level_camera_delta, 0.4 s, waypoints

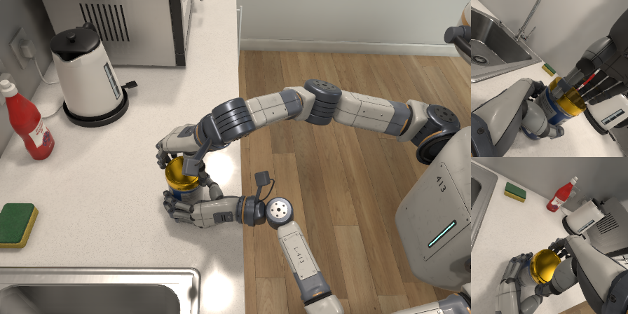R -84 598 443, 0 100 0, -88 0 48, 83, tips 15 -2 124, 21 96 126, 4 97 125, -13 91 122, -27 90 109. L -86 660 447, -63 21 74, 76 1 65, 76, tips 16 0 124, 22 -90 125, 4 -92 125, -12 -91 121, -28 -88 109. Camera 725, 3 78 63, 100 -4 0

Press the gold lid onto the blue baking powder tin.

R501482500500500500513t500489498i500510498m500510500r500516500l499514494 L513499486501500500520t499513499i500484499m500485500r500486500l500483493
